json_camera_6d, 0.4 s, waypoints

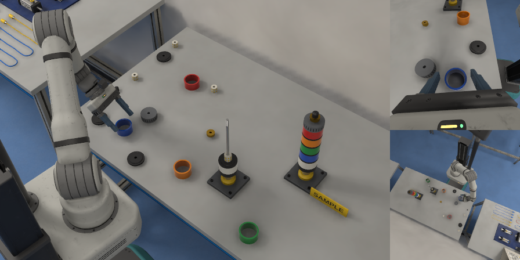R -253 -34 1882, 64 72 26, -53 66 -53, 75. Base. Camera 2194, -6 -65 -75
{"arm": {"position": [-0.253, -0.034, 1.882], "rotation": [0.557, -0.206, -0.805, -0.527, 0.661, -0.534], "gripper": 0.075}, "base": [0.000, 0.000, 0.000]}

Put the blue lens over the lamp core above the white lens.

{"arm": {"position": [-0.254, -0.017, 1.902], "rotation": [0.557, -0.207, -0.804, -0.526, 0.661, -0.534], "gripper": 0.075}, "base": [0.000, 0.000, 0.000]}
